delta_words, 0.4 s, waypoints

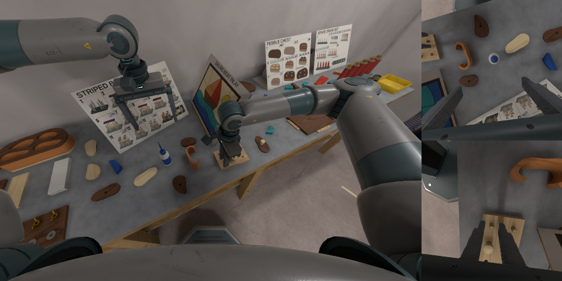R 59 539 311, 0 100 0, -35 0 94, 29. L -201 364 373, 0 100 -1, -94 0 -34, 128. Base. Head 0 52. Camera 580, 0 79 62, 100 0 0

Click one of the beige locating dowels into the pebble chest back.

R down 3 tipaway 0 L near 1 tipaway 0 B500500500 E498499
